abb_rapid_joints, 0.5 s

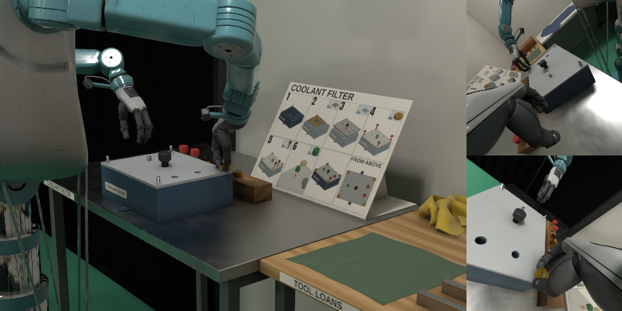R joints 85 35 -116 85 107 -25 -32, 489 -117 107, 0 0 -100, 37 93 0, 19, tips 15 30 124, 24 61 125, 6 66 124. L joints 42 50 -50 92 90 -65 -57, 438 228 123, 0 0 -100, -16 99 0, 50, tips 15 -14 124, 22 -79 125, 4 -79 125. Torso joints 418. Base. Camera -445 -1349 511, 60 76 -24, 79 -62 0
T_ROB_R: MoveAbsJ [84.6,34.7,-115.6,84.7,106.7,-24.8,-32.4], vmax, fine, tool0;
T_ROB_R: g_MoveTo 19.4;
T_ROB_R: Set_thumb [14.8,29.5,123.7];
T_ROB_R: Set_index [23.9,61.4,124.7];
T_ROB_R: Set_middle [5.6,66.5,124.3];
T_ROB_L: MoveAbsJ [42.0,49.7,-50.4,91.5,90.1,-64.7,-57.0], vmax, fine, tool0;
T_ROB_L: g_MoveTo 49.7;
T_ROB_L: Set_thumb [14.7,-14.3,124.3];
T_ROB_L: Set_index [21.5,-79.1,125.3];
T_ROB_L: Set_middle [4.1,-78.9,125.2];
Set_torso [418.2];
Set_base [0.0,0.0,0.0];

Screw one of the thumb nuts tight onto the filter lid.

T_ROB_R: MoveAbsJ [87.8,35.2,-120.7,93.6,61.0,-21.9,30.7], vmax, fine, tool0;
T_ROB_R: g_MoveTo 4.7;
T_ROB_R: Set_thumb [16.8,56.5,112.7];
T_ROB_R: Set_index [21.9,49.4,119.7];
T_ROB_R: Set_middle [5.1,52.9,118.6];
T_ROB_L: MoveAbsJ [42.1,49.9,-50.4,91.9,90.1,-64.8,-56.8], vmax, fine, tool0;
T_ROB_L: g_MoveTo 50.2;
T_ROB_L: Set_thumb [14.8,-14.5,124.3];
T_ROB_L: Set_index [21.6,-79.0,125.3];
T_ROB_L: Set_middle [3.9,-79.4,125.5];
Set_torso [416.7];
